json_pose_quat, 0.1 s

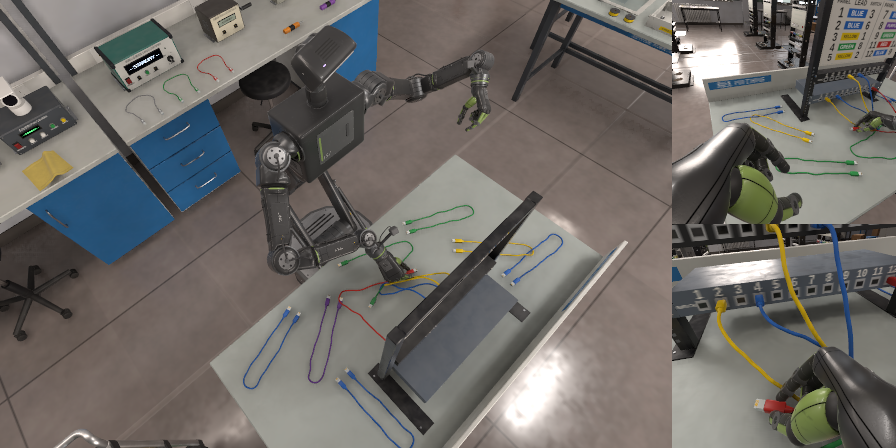R 516 -59 29, 32 55 -77, 87 -50 0, 2, tips 15 34 125, 16 59 126, 7 45 64, -10 43 57, -22 42 52. L 332 417 287, -11 -63 -77, -99 16 0, 14, tips 15 -27 124, 15 -67 126, 6 -43 74, -10 -41 66, -22 -40 59. Base. Camera 767 -560 1322, -39 31 -87, 69 72 -6
{"right": {"position": [0.516, -0.059, 0.029], "rotation": [0.169, -0.813, -0.473, -0.293], "gripper": 0.002, "thumb": [0.015, 0.034, 0.125], "index": [0.016, 0.059, 0.126], "middle": [0.007, 0.045, 0.064], "ring": [-0.010, 0.043, 0.057], "little": [-0.022, 0.042, 0.052]}, "left": {"position": [0.332, 0.417, 0.287], "rotation": [0.262, 0.607, -0.717, 0.220], "gripper": 0.014, "thumb": [0.015, -0.027, 0.124], "index": [0.015, -0.067, 0.126], "middle": [0.006, -0.043, 0.074], "ring": [-0.010, -0.041, 0.066], "little": [-0.022, -0.040, 0.059]}, "base": [0.000, 0.000, 0.000]}

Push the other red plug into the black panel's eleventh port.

{"right": {"position": [0.514, -0.058, 0.039], "rotation": [0.169, -0.813, -0.473, -0.294], "gripper": 0.000, "thumb": [0.016, 0.042, 0.123], "index": [0.017, 0.050, 0.124], "middle": [0.007, 0.044, 0.066], "ring": [-0.010, 0.042, 0.058], "little": [-0.021, 0.041, 0.053]}, "left": {"position": [0.333, 0.417, 0.287], "thumb": [0.015, -0.026, 0.124], "index": [0.015, -0.068, 0.126]}}
